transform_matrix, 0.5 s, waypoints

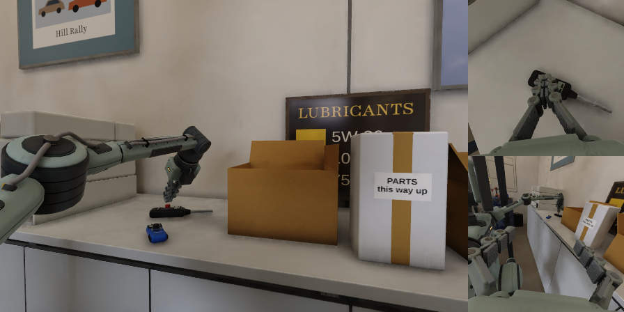R 309 -336 1198, 36 93 -7, 93 -37 -9, 116. L 796 441 1067, 38 59 -71, 84 -54 0, 0. Camera 155 27 1219, 96 29 -3, 29 -96 0
right matrix: 0.112 0.926 0.360 0.309 0.031 -0.365 0.930 -0.336 0.993 -0.093 -0.070 1.198; gripper: 0.116
left matrix: 0.386 0.842 0.377 0.796 0.600 -0.540 0.590 0.441 0.701 -0.001 -0.714 1.067; gripper: 0.000

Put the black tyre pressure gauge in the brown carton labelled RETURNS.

left matrix: 0.286 0.919 0.272 0.787 0.672 -0.394 0.627 0.434 0.683 0.004 -0.730 1.072; gripper: 0.042
